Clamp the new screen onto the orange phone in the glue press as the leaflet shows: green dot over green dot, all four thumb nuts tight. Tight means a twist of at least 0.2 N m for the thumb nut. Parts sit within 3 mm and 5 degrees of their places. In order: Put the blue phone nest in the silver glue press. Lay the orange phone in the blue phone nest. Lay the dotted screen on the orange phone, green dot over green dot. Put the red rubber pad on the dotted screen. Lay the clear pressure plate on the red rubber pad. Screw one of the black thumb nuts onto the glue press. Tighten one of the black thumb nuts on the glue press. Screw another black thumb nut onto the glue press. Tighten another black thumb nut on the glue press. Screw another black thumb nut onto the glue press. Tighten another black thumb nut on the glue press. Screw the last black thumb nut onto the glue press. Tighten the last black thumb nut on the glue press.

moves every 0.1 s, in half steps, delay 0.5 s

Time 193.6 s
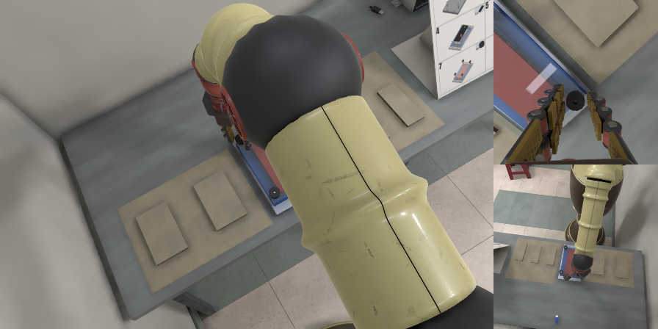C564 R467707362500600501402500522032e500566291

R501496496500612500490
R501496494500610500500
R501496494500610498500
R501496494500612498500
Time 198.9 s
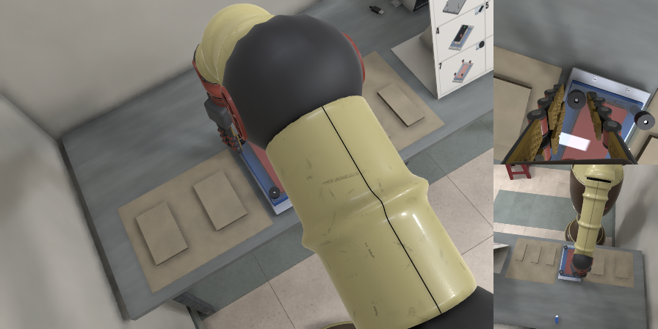C564 R467707362500600500556500583032e500566291

R500496498500388502500
R499496496500388502500
R501496496500394500485
R500496498500420500500
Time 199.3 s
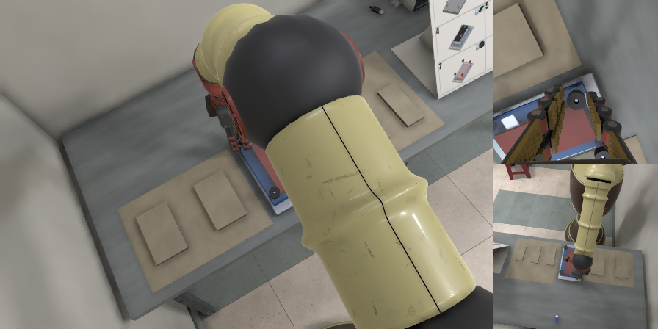C564 R468707362500600500477500597032e500566291

R500496498500458500500
R502496498500510500500
R501496496500556500500
R501496496502588500500
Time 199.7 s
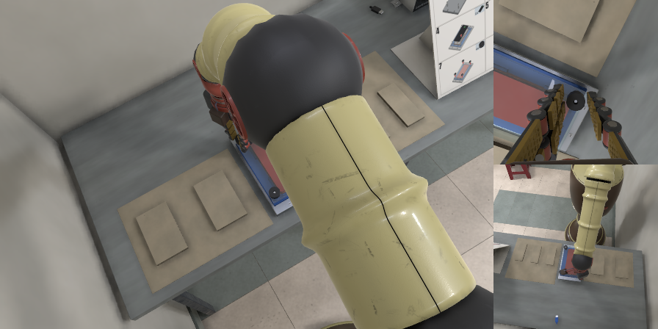C564 R467707362500600500412500548032e500566291

R501496496502604500500
R501496496500610500500
R501496496500612500500
R501496496500612500490
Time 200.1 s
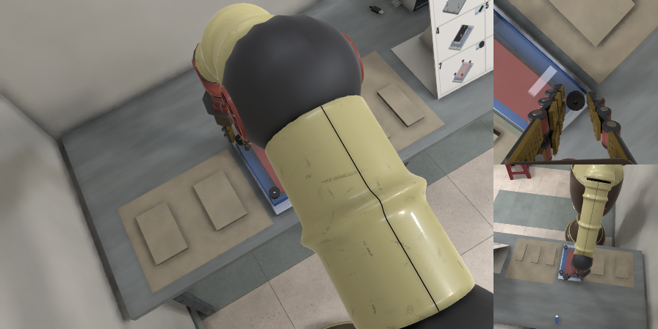C564 R467707362500600500406500534028e500566291

R501496496500612500500
R501496494500610500500
R501496494500610500500
R501496494500612500500
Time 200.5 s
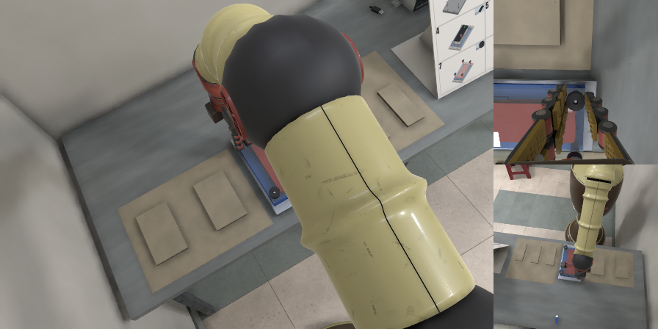C564 R467707362500600501456499590024e500566291

R501496494500612500500
R501496494500612500500
R501496492500612500500
R501496492500610500500
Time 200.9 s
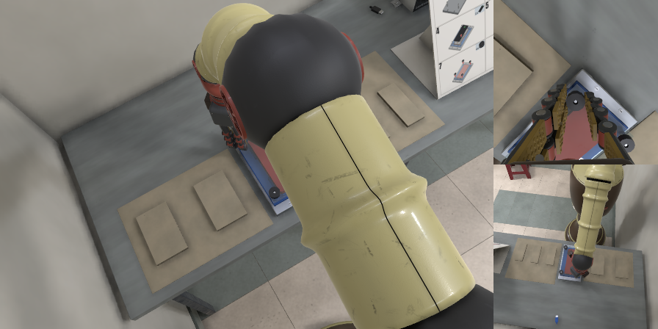C564 R467707362500600501536499593024e500566291

R499496492498610500500
R499496492498612500500
R499496492500612500500
R499496492500610500500
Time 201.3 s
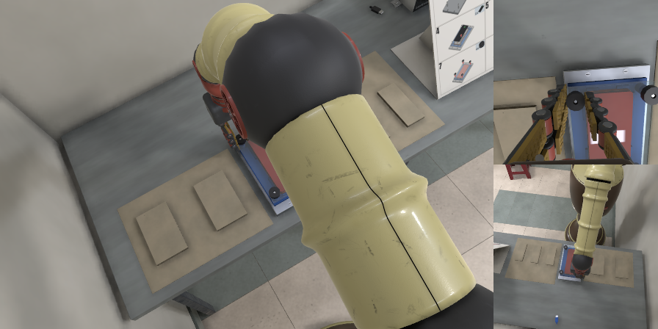C564 R467707362500600501594500535024e500566291

R497496494498610500500
R497496494498612500500
R497496494500612500500
R497496494500610500500
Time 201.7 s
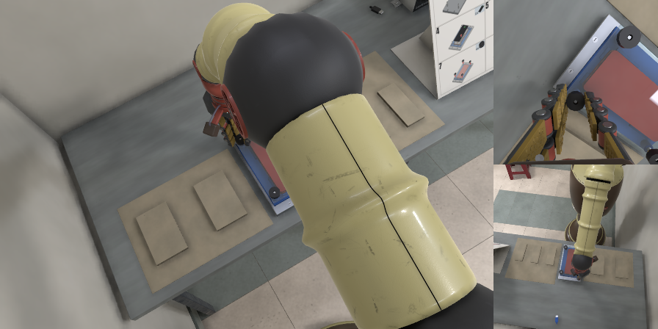C564 R468707362500600501589500454024e500566291

R497496496500610500500
R497496496500612500500
R497496496500606500500
R497496496502580500500
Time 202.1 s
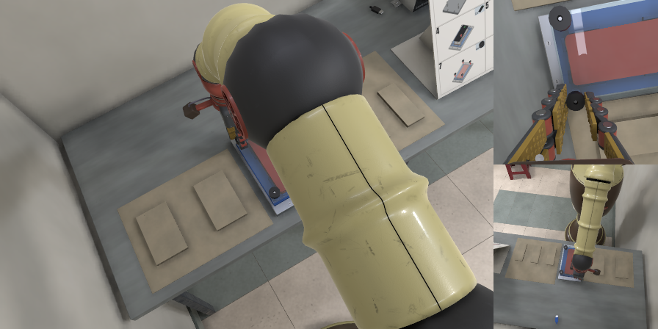C564 R468707362500600500526500404024e500566291

R497496496502550500514
R497496496500526500508
R497496496500512500500
hold
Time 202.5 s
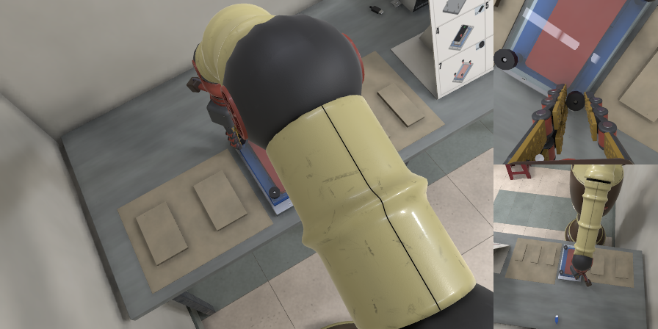C564 R468707362500600500447500415024e500566291

hold
R502494498500500502500
hold
hold
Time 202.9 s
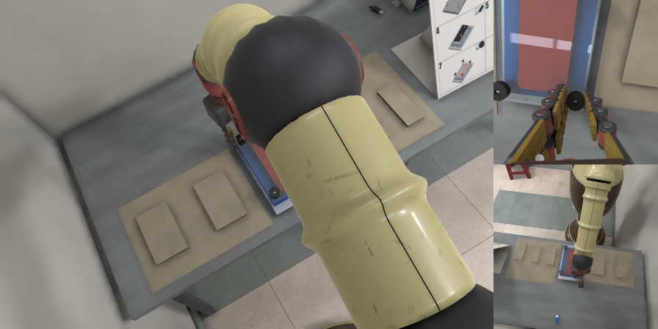C564 R468707362500600500422500438024e500566291

hold
hold
R500496498500466500500
R500496498500432500500
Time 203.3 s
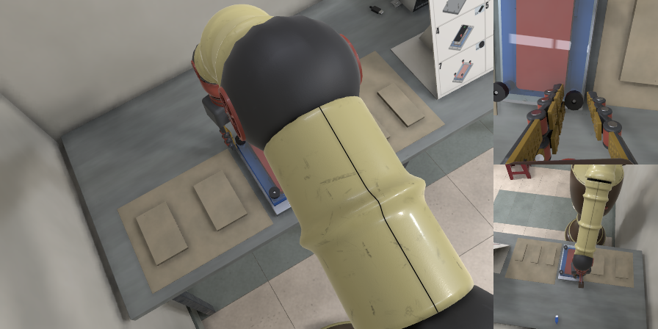C564 R467707362500600500421500439032e500566291

R501496496500408500500
R501496496500396500500
R499496496500390500500
R500496498500388502500
R502496498500388502500
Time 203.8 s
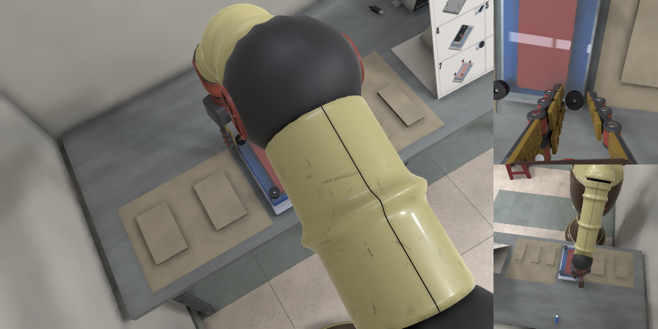C564 R467707362500600500427500431032e500566291

R501496496500390500500
R501496496500390500500
R501496496500390500500
R502496498500390500500
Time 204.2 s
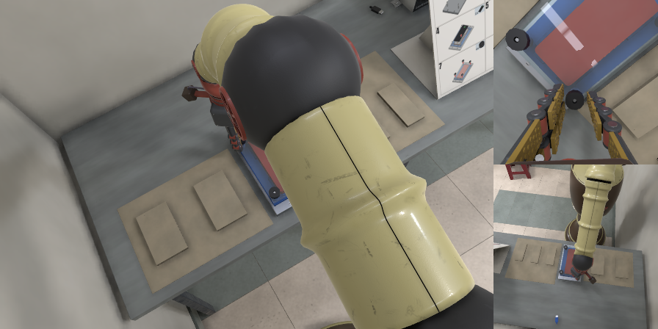C564 R467707362500600500493500400032e499566291

R502496498500388500500
R502496498500388500500
R501496496500390500500
R501496496500390500500
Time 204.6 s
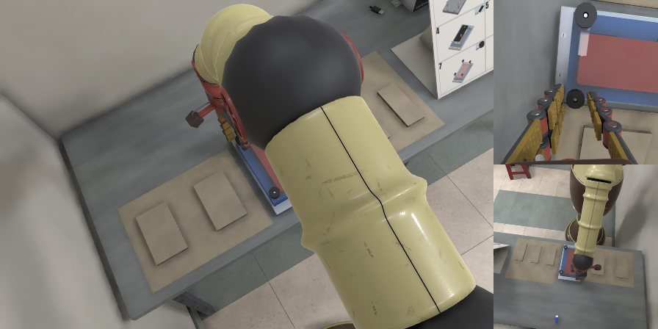C564 R467707362500600500569500428032e500566291

R500496498500390500500
R500496498500390500500
R502498498500388500500
R502496498500388500500
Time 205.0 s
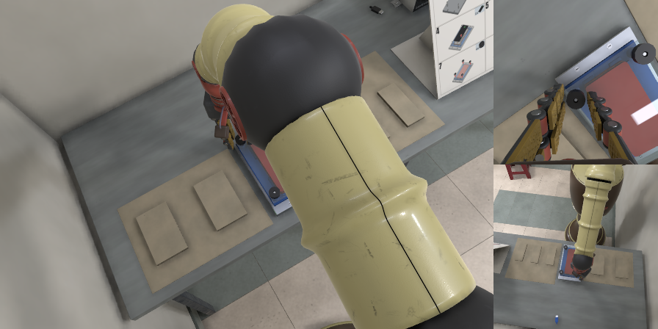C564 R467707362500600500600500502032e500566291

R502496498500390500500
R500496498500390500500
R500496498500390500500
R500496498500388500500
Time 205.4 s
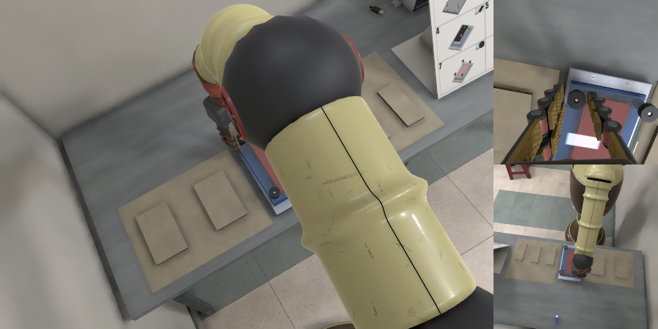C564 R467707362500600501566499575032e500566291

R500496498500388500500
R500496498500390500500
R500496498500396500485
R501496496500420500500
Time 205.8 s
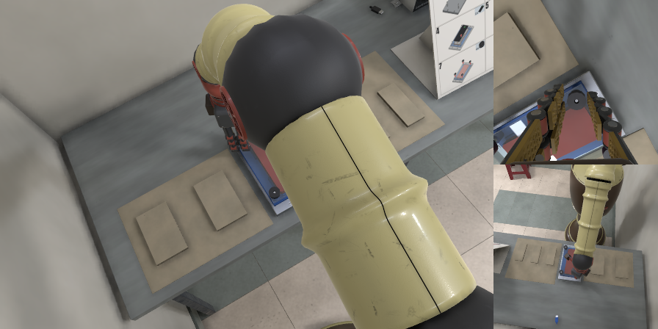C564 R468707362500600501489499599032e500566291

R501496496500456500500
R502496498500512500500
R502496498500560500500
R502496498500592500500
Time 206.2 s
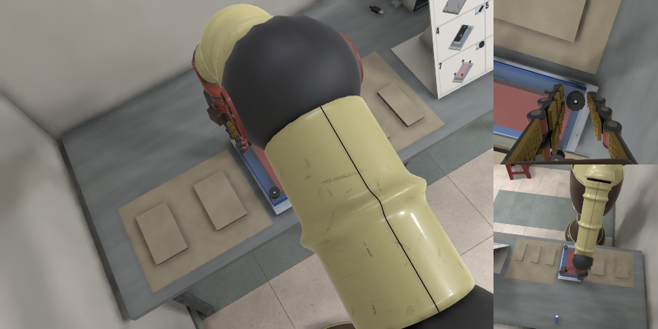C564 R467707362500600501419500559032e500566291

R501496496500606500500
R501496496500610500500
R501496496500612500500
R501496494500612500490
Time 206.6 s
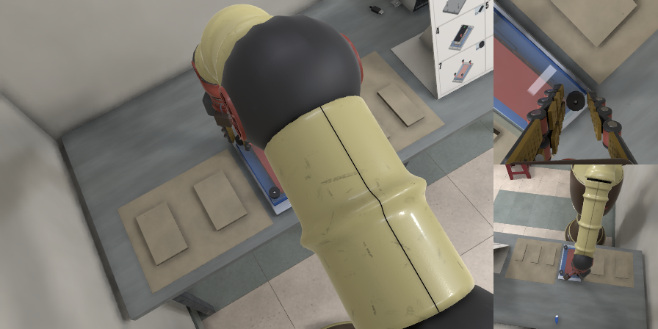C564 R467707362500600500405500531030e500566291

R501496494500612500500
R501496494500612500500
R501496494500612498500
R501496494500612498500
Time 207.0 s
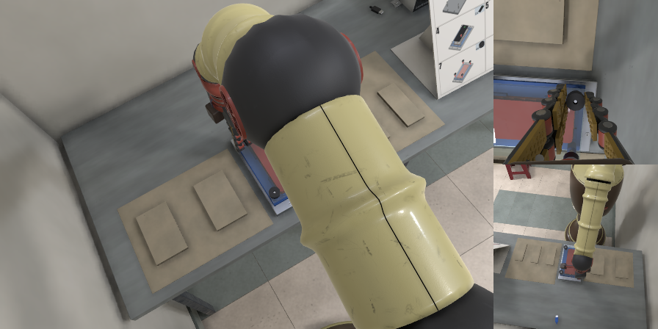C564 R467707362500600500451500587024e500566291

R501496494500612500500
R501496492500612500500
R499496492500612500500
R499496492500612500500
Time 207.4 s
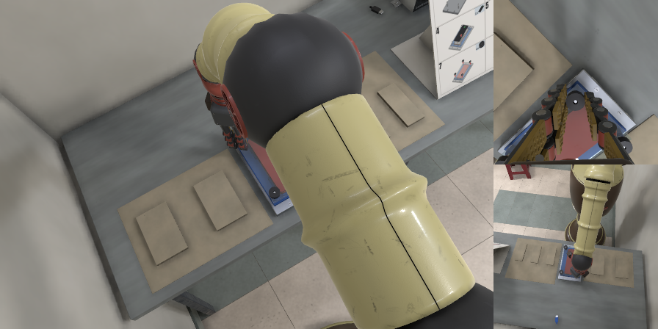C564 R467707362500600500532500595024e500566291

R499496492500612500500
R499496494500612500500
R499496494498612500500
R497496494498612500500
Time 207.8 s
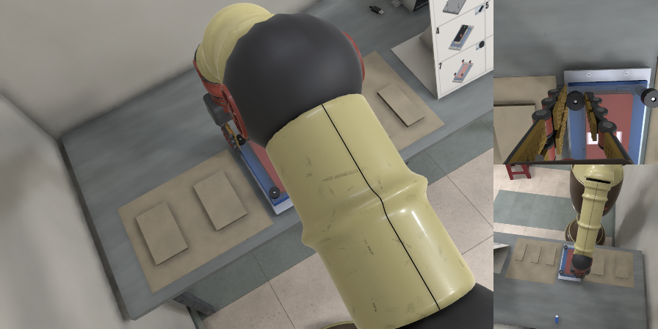C564 R468707362500600501592500539024e500566291

R497496494500612500500
R497494494500612500500
R497494494500606500500
R497494496498580500500
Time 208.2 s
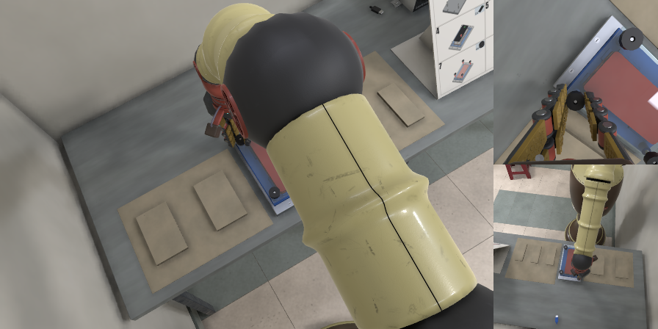C564 R468707362500600501591501458024e500566291

R499494496498550500500
R501494496500526500500
hold
hold
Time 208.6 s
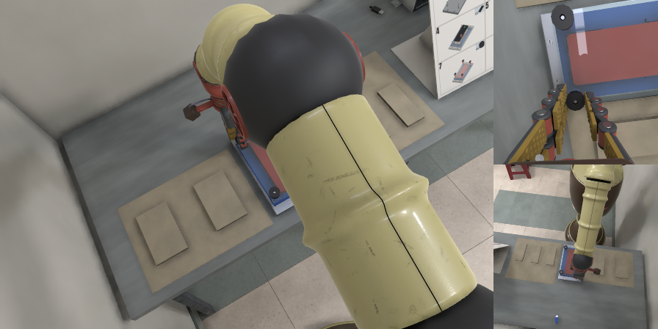C564 R468707362500600501530501405024e500566291

R499494496500524500500
R499494496500552500500
R501494496500580500500
R499494496500594500500
